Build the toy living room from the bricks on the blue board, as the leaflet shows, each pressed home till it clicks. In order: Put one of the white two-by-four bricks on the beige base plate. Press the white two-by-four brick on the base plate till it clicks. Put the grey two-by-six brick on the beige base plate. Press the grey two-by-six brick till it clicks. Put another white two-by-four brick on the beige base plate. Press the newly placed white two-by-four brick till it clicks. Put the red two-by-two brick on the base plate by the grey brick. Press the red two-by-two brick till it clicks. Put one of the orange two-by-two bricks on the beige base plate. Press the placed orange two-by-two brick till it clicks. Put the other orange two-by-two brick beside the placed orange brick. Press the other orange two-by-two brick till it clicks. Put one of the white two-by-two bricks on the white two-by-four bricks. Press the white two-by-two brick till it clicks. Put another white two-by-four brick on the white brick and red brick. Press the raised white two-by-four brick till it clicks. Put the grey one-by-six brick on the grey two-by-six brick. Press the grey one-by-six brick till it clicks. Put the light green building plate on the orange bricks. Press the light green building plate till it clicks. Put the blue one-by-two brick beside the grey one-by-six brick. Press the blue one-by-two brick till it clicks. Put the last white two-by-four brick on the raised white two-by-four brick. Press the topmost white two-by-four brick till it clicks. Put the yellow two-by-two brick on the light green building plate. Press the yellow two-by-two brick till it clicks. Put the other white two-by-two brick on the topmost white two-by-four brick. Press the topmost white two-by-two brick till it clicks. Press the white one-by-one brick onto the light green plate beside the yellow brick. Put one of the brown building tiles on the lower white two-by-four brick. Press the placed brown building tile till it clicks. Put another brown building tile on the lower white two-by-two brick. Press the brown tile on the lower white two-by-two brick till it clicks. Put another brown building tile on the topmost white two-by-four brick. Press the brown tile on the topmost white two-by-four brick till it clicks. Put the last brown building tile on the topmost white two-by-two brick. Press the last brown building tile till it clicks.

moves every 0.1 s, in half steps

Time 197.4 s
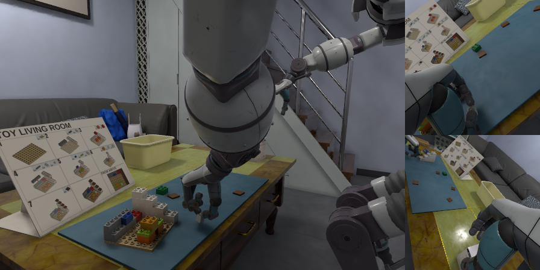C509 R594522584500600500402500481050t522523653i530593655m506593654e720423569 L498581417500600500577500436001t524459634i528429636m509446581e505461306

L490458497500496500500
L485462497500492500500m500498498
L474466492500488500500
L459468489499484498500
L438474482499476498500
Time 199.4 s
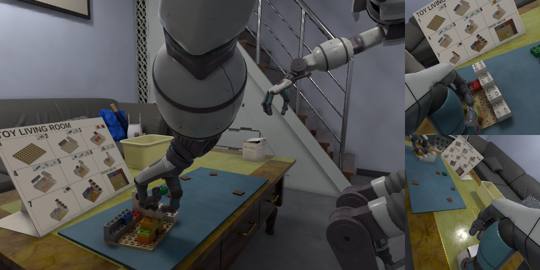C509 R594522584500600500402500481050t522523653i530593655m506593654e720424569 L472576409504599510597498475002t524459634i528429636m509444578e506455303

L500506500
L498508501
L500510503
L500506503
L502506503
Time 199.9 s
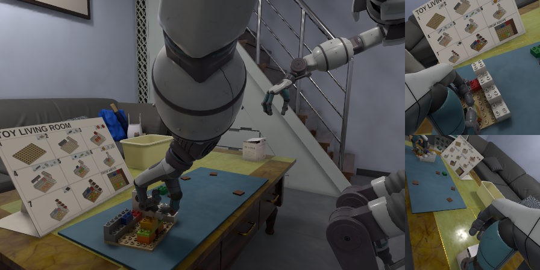C509 R594522584500600500402500481050t522523653i530593655m506593654e720424569 L472577409505599511597498476002t524459633i528429636m509444578e506455303

L498506501
L495506496
L497502492
L501502492
L506502498
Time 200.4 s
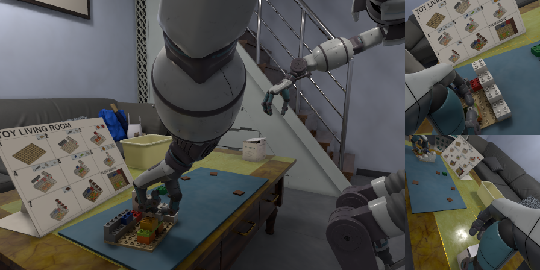C509 R594522584500600500402500481050t522523653i530593655m506593654e720424569 L472577409505599511597498476002t524459633i528429636m509444578e506456303

L507502502
L504504502
L500504500502500499500
L499508498
L500510500
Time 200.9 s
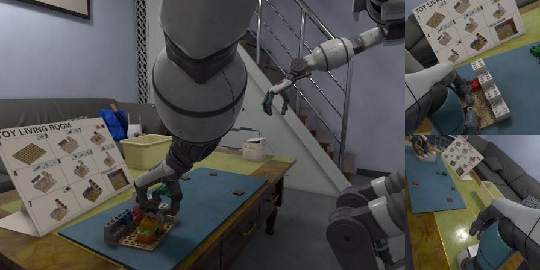C509 R594522584500600500402500481050t522523653i530593655m506593654e720424569 L472578409505599511597498476002t524459633i528430636m509444578e506456303

L500514500
L503516500
Lt502493498i500507497
hold
hold
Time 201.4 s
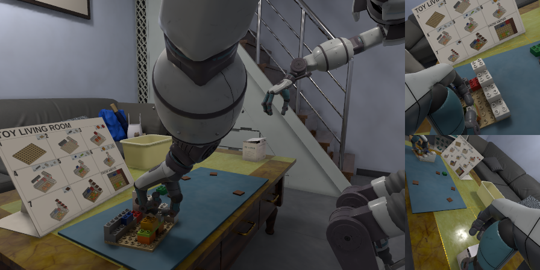C509 R594522584500600500402500481050t522523653i530593655m506593654e720424569 L472578409505599512597498475003t523459632i527429636m509444578e506456303

L502508499t502496499i501504498
L500504500t501500500i501500500
L500502500t500501500
L500500500i500499500
Lt500502500i500498500
L500496500t500502500
L501480502498502501500t500504500i500496500
L505464506500506503500t500502501i499495500m500501504
L517460519501516504500i499495500m500502508e501478492
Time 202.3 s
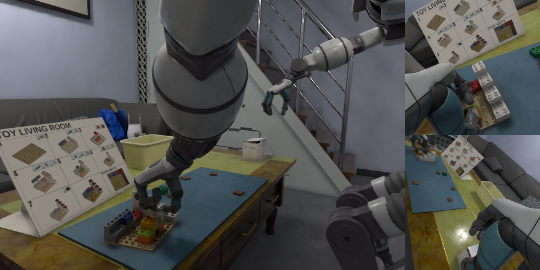C509 R594522584500600500402500481050t522523653i530593655m506593654e720424569 L472575409505599511597498474008t523463632i527424636m509444579e507454302

L533464533502528506500m500502509
L544472547502542509500t501503500i499495499m500501509
L554482554503550510500t501507500i499492499m500500507
L561490564502556513500t500509500i498490499
L566496568502562513500t500509501i499491500m500499502
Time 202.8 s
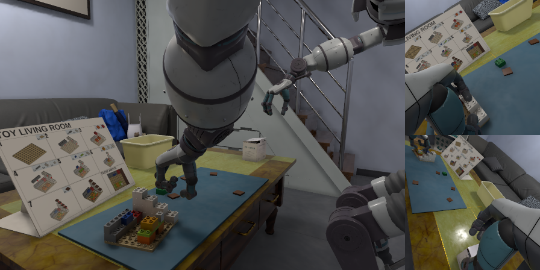C509 R594522584500600500402500481050t522523653i530593655m506593654e720424569 L483568421500599511581507441018t524469633i526415635m509446592e506454302

L569500571501564514500t500505500e482516526
L569502571501564514500e477516533
L567502572501564514500e472516539
L569506571500564513500e468518547
L570504572498564514500e459514559
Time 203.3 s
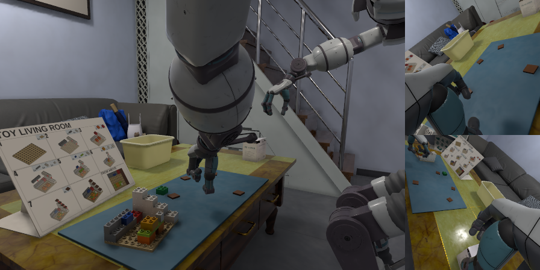C509 R594522584500600500402500481050t522523653i530593655m506593654e720423569 L500569439493599513536514408026t524474633i525409635m509446592e500458311

L569504571497564515500e452506572
L567504572497564515500e442496589
L569504574495564514500e434486608
L569508574492564513500
L567508572491564514500
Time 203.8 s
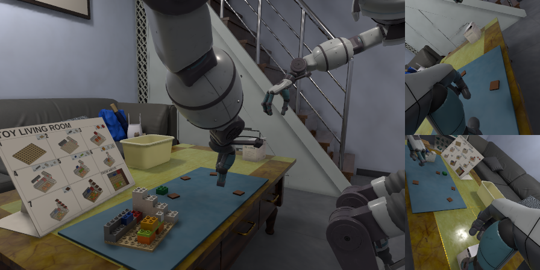C509 R594522584500600500402500481050t522523653i530593655m506593654e720424569 L518570457487598515479512403026t524474633i525409635m509446592e485457334

L561510567491558514500
L555512559491550512500
L546516548493542510500
L537520539493536508500
L525528526495524506500
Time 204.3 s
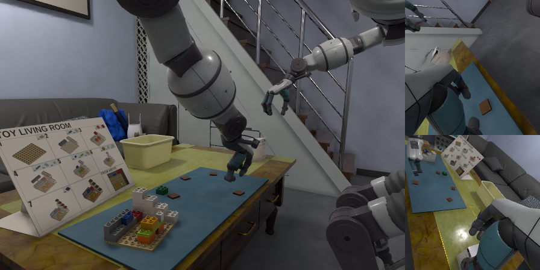C509 R594522584500600500402500481050t522523653i530593655m506593654e720424569 L530574471482597516440502420026t524474633i525409635m509446592e474449369

L515530516497514502500
L505522504
hold
hold
hold
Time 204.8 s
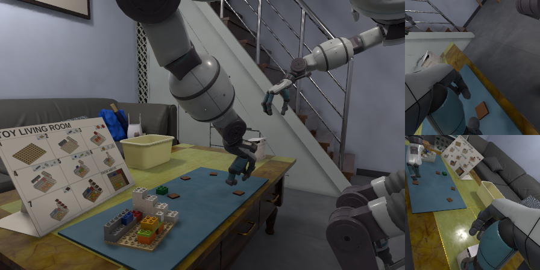C509 R594522584500600500402500481050t522523653i530593655m506593654e720424569 L532578473482597516435500424026t524474633i525409635m509446592e473450376

hold
L507516502
L514532502
L517542502e507540510
L514540502
L510536500
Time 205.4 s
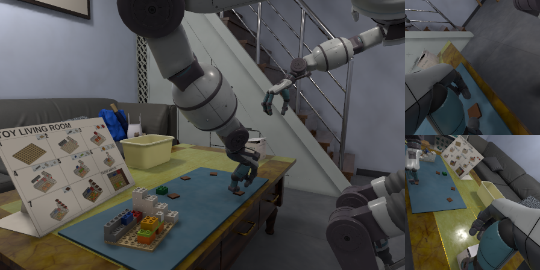C509 R594522584500600500402500481050t522523653i530593655m506593654e720423569 L535585474482597515435500424026t524474633i525409635m509446592e475457378

L506528498t500499500i500502500
L503518500i500501500
L501512502t500497500i500503500m500500499
Lm500500501
L499506498t500496500i500504501
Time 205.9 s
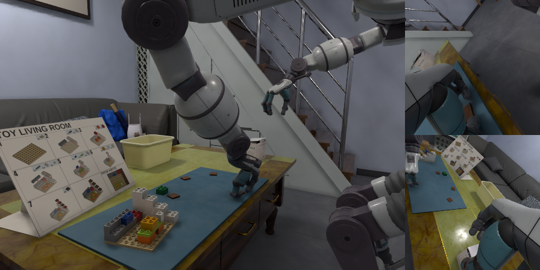C509 R594522584500600500402500481050t522523653i530593655m506593654e720423569 L536589474482597516435501424022t524471633i525412634m509446592e476461377

Li500504501m500500501
Lt500497500
Lt500498500i501504501
Lt500498500i501505500
Lt500498500
